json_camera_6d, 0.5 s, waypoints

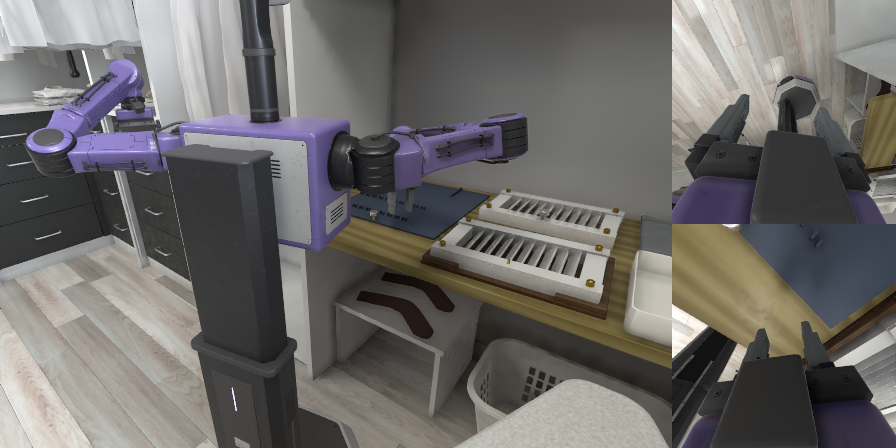R 202 -49 1170, 2 92 39, 97 -12 22, 48. L -591 -228 1141, 2 92 40, 90 -19 38, 94. Base. Camera 528, -2 -92 -40
{"right": {"position": [0.202, -0.049, 1.170], "rotation": [-0.252, -0.376, 0.892, 0.968, -0.117, 0.224], "gripper": 0.048}, "left": {"position": [-0.591, -0.228, 1.141], "rotation": [-0.426, -0.354, 0.833, 0.905, -0.187, 0.383], "gripper": 0.094}, "base": [0.000, 0.000, 0.000]}

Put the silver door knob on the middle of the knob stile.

{"right": {"position": [0.134, -0.085, 1.286], "rotation": [-0.786, -0.235, 0.572, 0.619, -0.325, 0.715], "gripper": 0.048}, "left": {"position": [-0.591, -0.227, 1.140], "rotation": [-0.426, -0.353, 0.833, 0.905, -0.187, 0.383], "gripper": 0.094}, "base": [0.000, 0.000, 0.000]}
